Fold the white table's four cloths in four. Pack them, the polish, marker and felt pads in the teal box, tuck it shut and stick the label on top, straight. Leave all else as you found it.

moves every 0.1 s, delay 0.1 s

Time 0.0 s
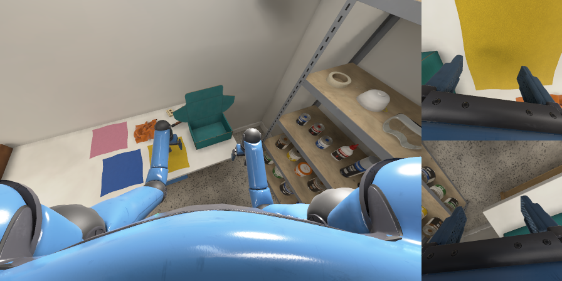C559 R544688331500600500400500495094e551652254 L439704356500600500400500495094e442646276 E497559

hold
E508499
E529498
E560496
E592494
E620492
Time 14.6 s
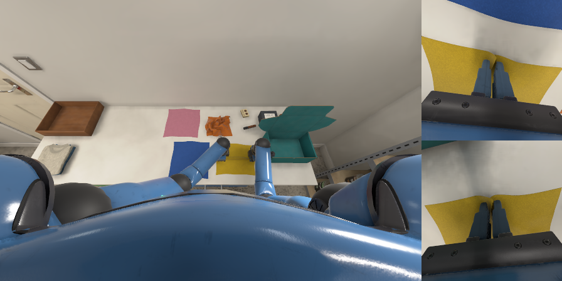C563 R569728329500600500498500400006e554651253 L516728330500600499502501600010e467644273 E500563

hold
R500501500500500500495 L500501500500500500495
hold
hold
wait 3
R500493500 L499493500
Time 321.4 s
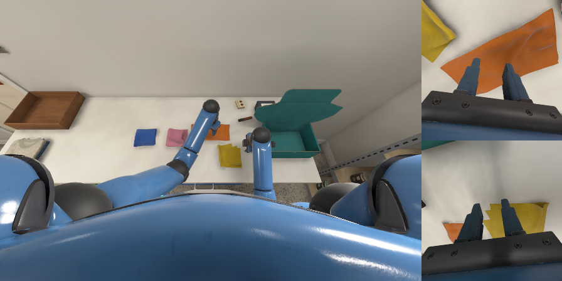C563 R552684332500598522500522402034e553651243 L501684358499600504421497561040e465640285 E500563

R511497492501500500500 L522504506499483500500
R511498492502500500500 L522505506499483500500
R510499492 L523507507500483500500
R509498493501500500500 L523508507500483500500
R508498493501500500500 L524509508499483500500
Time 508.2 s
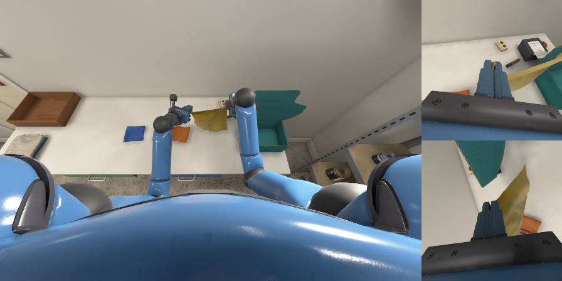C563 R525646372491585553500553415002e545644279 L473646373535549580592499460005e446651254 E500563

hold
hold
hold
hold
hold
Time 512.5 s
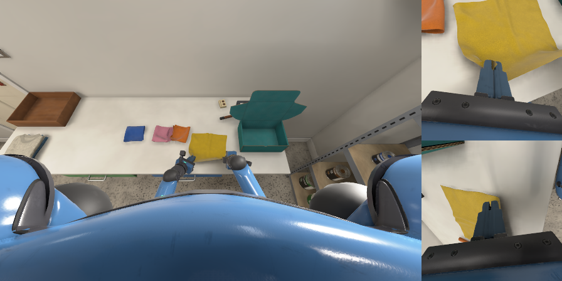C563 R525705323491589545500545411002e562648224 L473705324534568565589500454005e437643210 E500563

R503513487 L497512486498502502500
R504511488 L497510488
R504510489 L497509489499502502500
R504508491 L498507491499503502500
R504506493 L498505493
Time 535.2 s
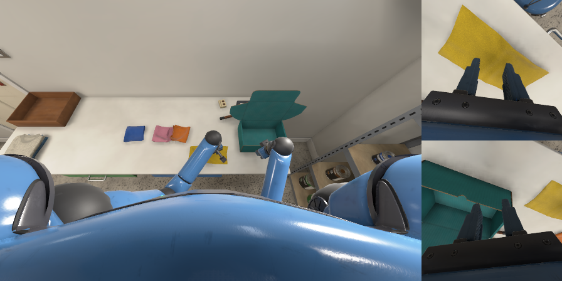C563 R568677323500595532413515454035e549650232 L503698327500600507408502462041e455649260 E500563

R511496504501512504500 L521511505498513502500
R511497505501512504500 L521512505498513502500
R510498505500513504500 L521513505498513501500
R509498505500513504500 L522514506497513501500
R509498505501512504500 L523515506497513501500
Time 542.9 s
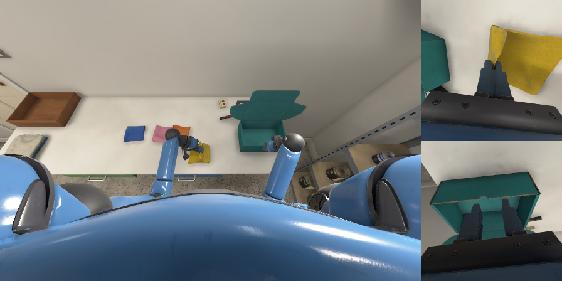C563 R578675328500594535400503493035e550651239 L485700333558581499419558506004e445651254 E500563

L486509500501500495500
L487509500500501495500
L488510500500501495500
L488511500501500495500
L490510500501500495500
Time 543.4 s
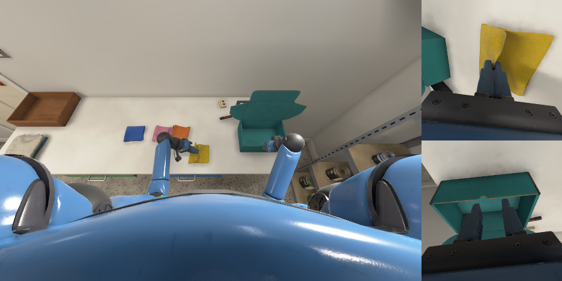C563 R578675328500594535400503493035e550651239 L478705334567574499426567507004e444651255 E500563

L494506500
L498502500
hold
hold
hold
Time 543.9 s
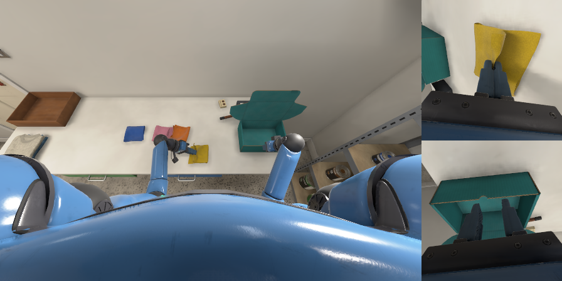C563 R578675328500594535400503493035e550651239 L475708334571571500429570508004e444651256 E500563

L498503500500500499500
L496505500500500498500
L494506500500500498500
L494505500500500498500
L495505499500500497500
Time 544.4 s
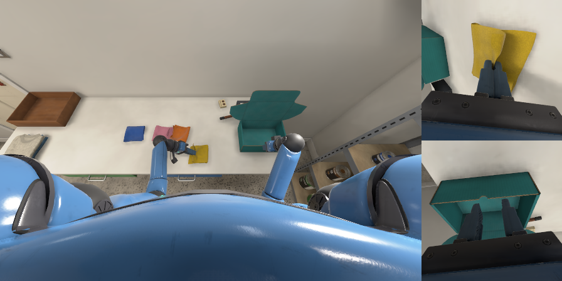C563 R578675328500594535400503493035e550651239 L473710334572569500431572508004e443651257 E500563

L495505499
L497504499500500499500
hold
hold
hold
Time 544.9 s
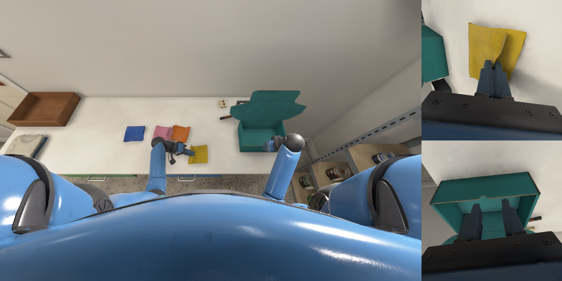C563 R578675328500594535400503493035e550651239 L472712333574567500433574508004e442650258 E500563

L500500500500500503506
L499500500500500506516
L499500500500500507500
L498500500500500507517
L497501500500500510500
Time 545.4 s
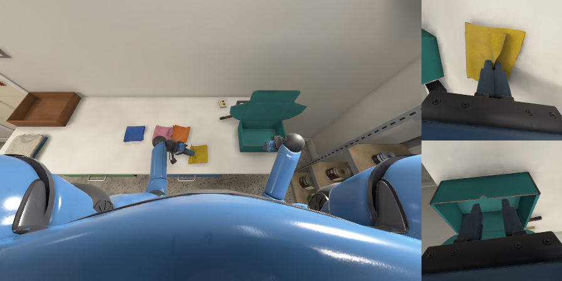C563 R578675328500594535400503493035e550651239 L471712334568573500427568508010e443651257 E500563

L496502500499500514506
L495502500499499515500
L494502500500499515500
L493502500500500515500
L492501500500500514500
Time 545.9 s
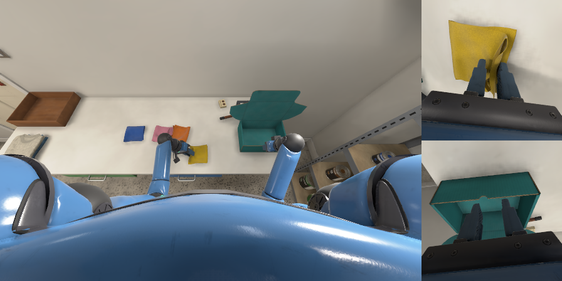C563 R578675328500594535400503493035e550651239 L468714334547588500412547507023e444651255 E500563

L492501500500499511500
L492501500500499508503
L492501500499500506500
L491500500499500505500
L490500500500499505500
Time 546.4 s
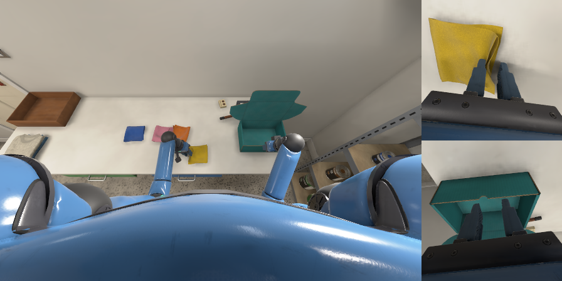C563 R578675328500594535400503493035e550651239 L464714334531595499405531506026e445651254 E500563

L489500500500499506500
L488500500500499506500
L488499500500499505504
L488493499502499503500
L488484498503498501504
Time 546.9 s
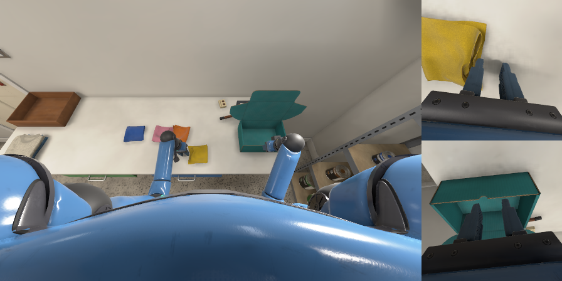C563 R578675328500594535400503493035e550651239 L458714334521598500402521504030e445651254 E500563

L486474496504497500500
L487470496504497500500
L492480497
hold
hold
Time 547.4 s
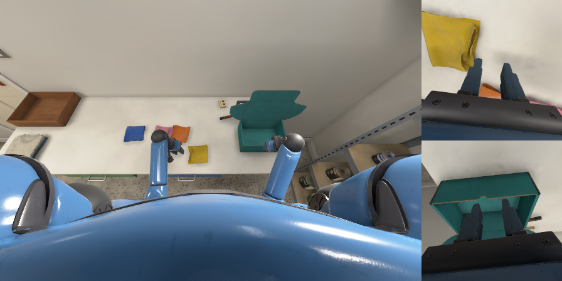C563 R578675328500594535400503493035e550651239 L452702332521598507402521502034e445651249 E500563

hold
hold
hold
R480501500498501500500
R460502501496501500500
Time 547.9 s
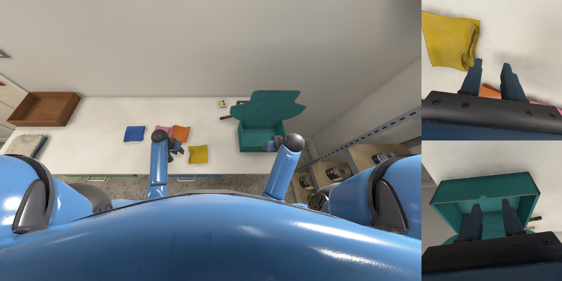C563 R577675328500594534400503493035e550651239 L452702332521598507402521502034e445651249 E500563

R454503501496501500500
R455504502496501500500
R456506502495501501500
R458506502496501501500
R460507502496501501500
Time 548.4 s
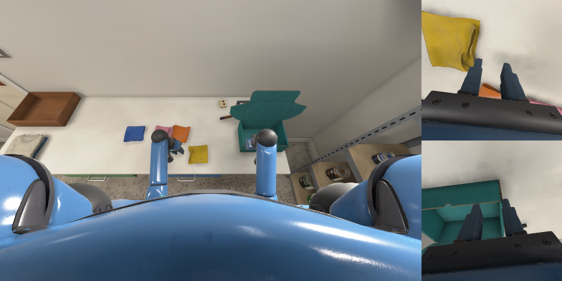C563 R552678329501596526400502495035e553651239 L452702332521598507402521502034e445651249 E500563

R461507502496501501500
R461508502495501501500
R461510503495501502500
R462512503496501502500
R463514503496501502497
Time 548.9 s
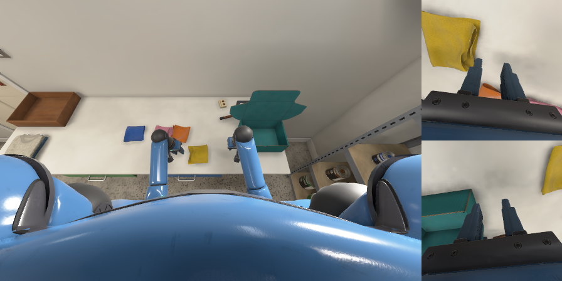C563 R530683330500598518400501497035e552651247 L452702332521598507402521502034e445651249 E500563

R464515503495501502500
R465516504495501502500
R468517504496501501500
R470518503496501501500
R473518502495501502500
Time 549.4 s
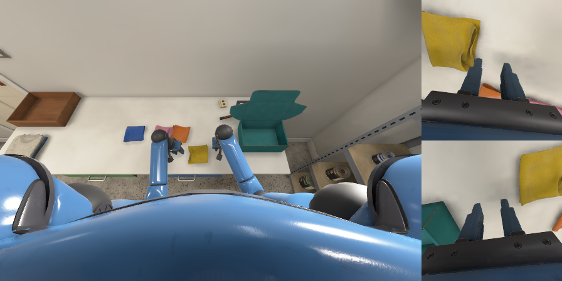C563 R511692333499599510400499500032e547650256 L452702332521598507402521502034e445651249 E500563

R476517502495501502500
R480517502497501501500
R482517502498500501500
R484518501498500502500
R486518501498500501500
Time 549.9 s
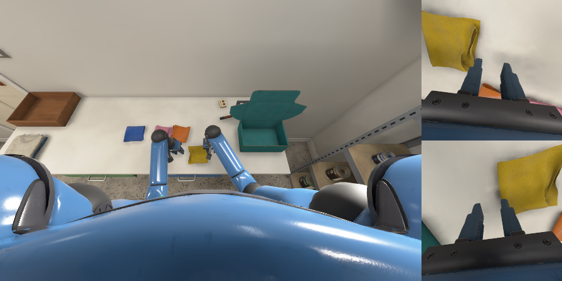C563 R499702334496600503400496501032e542649263 L452702332521598507402521502034e445651249 E500563

R488518501498500501500
R490517501498500501500
R495511500
hold
hold
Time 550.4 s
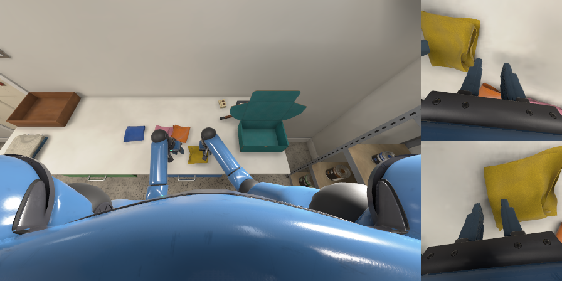C563 R494710334495600500400495501032e539648267 L452702332521598506402521502034e445651249 E500563

R500499500
R500500500
R500505500
R501509500500500501500
R500510500
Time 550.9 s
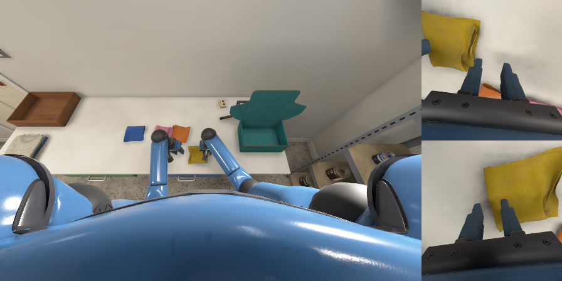C563 R494712334495600500400495501032e539648267 L452702332521598507402521502034e445651249 E500563

R500509500
R500507500
R500506500
R500505500
R500504500
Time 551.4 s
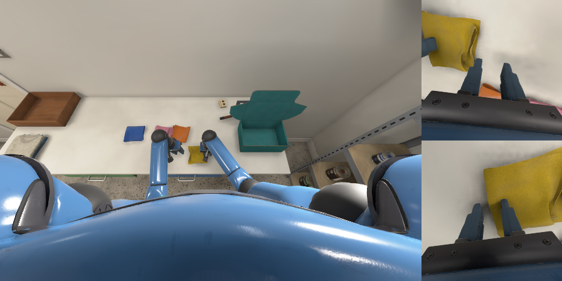C563 R494716335494600500400494501032e539648267 L452702332521598507402521502034e445651249 E500563

R500504499
R500503499
hold
hold
R500502500499500500496
R499502500499500500492
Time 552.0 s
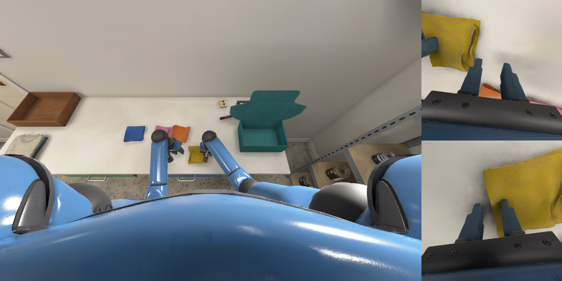C563 R494717335494600500400494501032e539648267 L452702332521598507402521502034e445651249 E500563

R498502500
R498502499500500500495
R498502499
R499502499500500500496
R498502499
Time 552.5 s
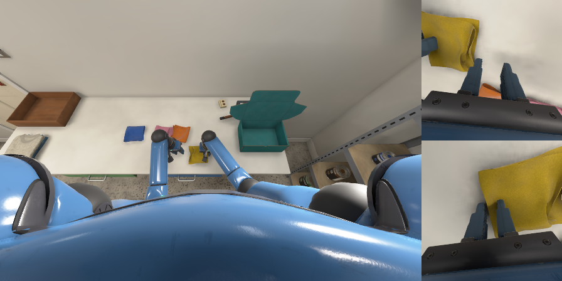C563 R493717335494600500400494501020e539647268 L452702332521598507402521502034e445651249 E500563

R498502499500500499495
hold
R499502500499500500497
R498502500
R498502499500500500497
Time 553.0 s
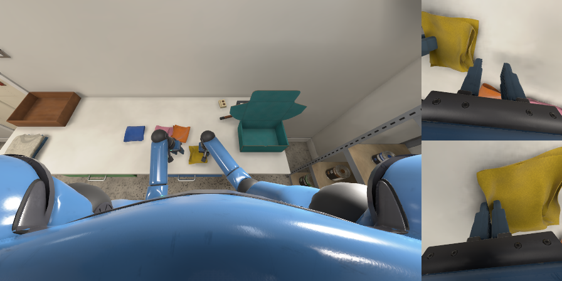C563 R492717335494600500400494501009e538647268 L452702332521598507402521502034e445651249 E500563

R498502499
R498502500
R498502500
R498502500
R498502500
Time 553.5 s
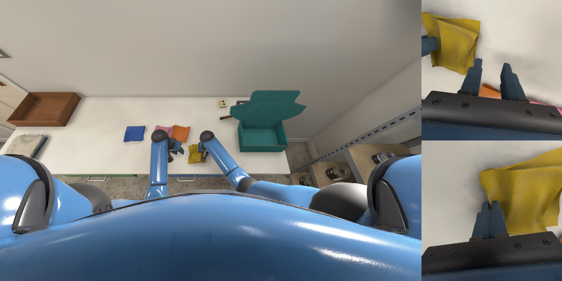C563 R491717335494600500400494501005e538647269 L452702332521598507402521502034e445651249 E500563

hold
hold
hold
R499499499499500499500
R499495499499500498500
R499491501500500498500
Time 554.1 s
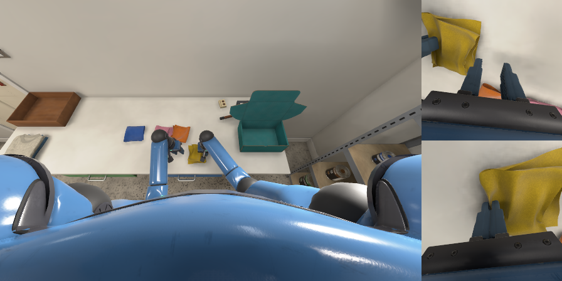C563 R491717335495600499400495501004e537647269 L452702332521598507402521502034e445651249 E500563

R499488501500500498500
R500487500500500498500
R501486500
R502484501501500499500
R503481502502500499500
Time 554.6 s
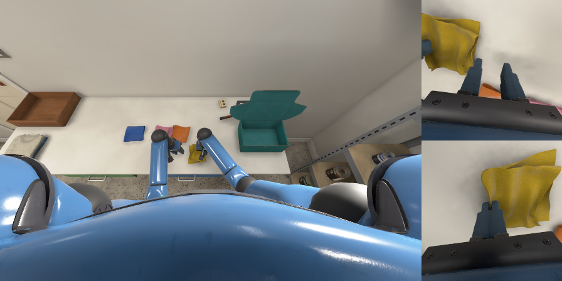C563 R491711335498600499400498501004e537647269 L452702332521598507402521502034e445651249 E500563

R504478503502500499500
R506476503502500499500
R508474504502500499500
R510474504502500499500
R510474505502500499500
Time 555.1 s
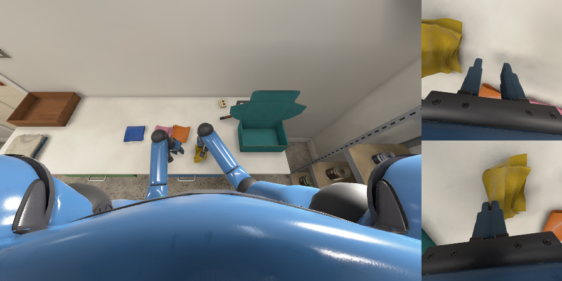C563 R493698336500600503400499501004e538647268 L452702332521598507402521502034e445651249 E500563

R511475505503500499500
R512476506504500500500
R513478506504500500500
R514479507505500500500
R517478508505500500500
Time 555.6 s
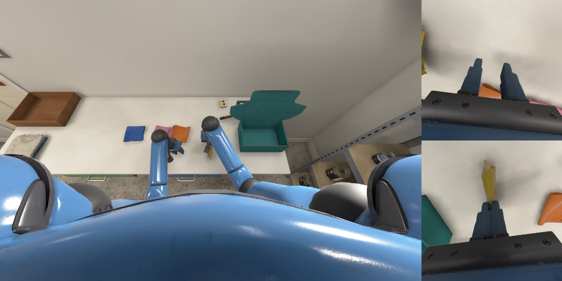C563 R500685339500600510400500501004e539647267 L452702332521598507402521502034e445651249 E500563

R519478508505500500500
R520479509505500499500
R522479510505500499500
R523479510505500500500
R525480510505500500500
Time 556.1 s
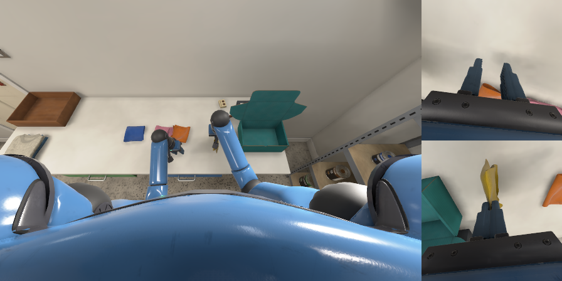C563 R510673344500598520400500501004e542648267 L452702332521598507402521502034e445651249 E500563

R524481510504500500500
R515488507
R505496502501500499500
R500500500
hold
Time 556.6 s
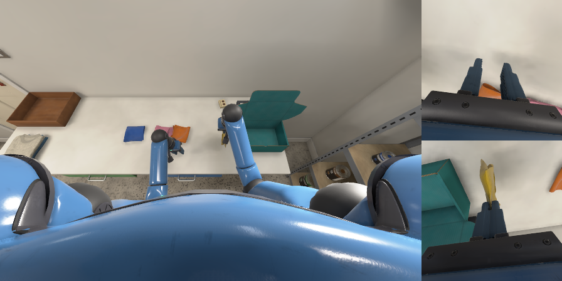C563 R520665348500597525400500501004e544648268 L452702332521598507402521502034e444651249 E500563

hold
hold
hold
R499499499
hold
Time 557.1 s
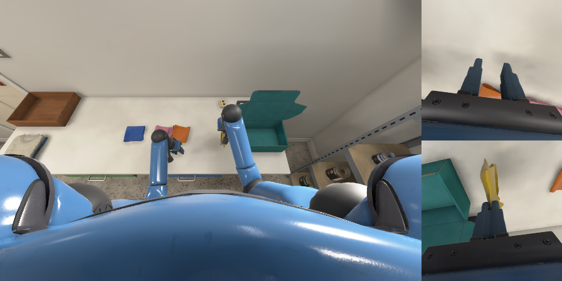C563 R520665348501597525400501501004e544648268 L452702332521598507402521502034e445651249 E500563

hold
R500500500
hold
hold
hold
